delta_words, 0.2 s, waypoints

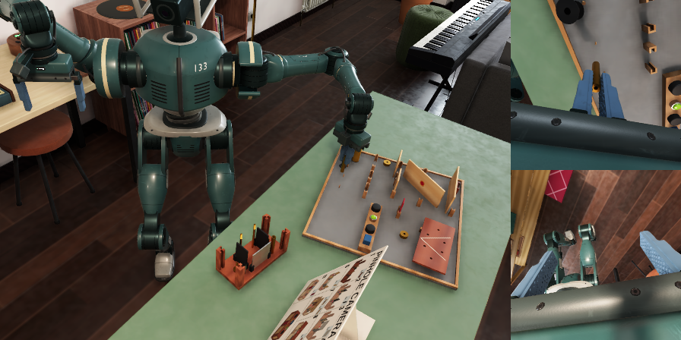R -430 581 867, 0 100 0, -100 0 -10, 110. L 353 873 1087, 0 100 0, 61 0 -79, 10. Base. Camera 976, 5 65 76, 100 -7 0

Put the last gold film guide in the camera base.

R right 0 L left 24 up 25 near 32 ccw 2 close 10 B500500500
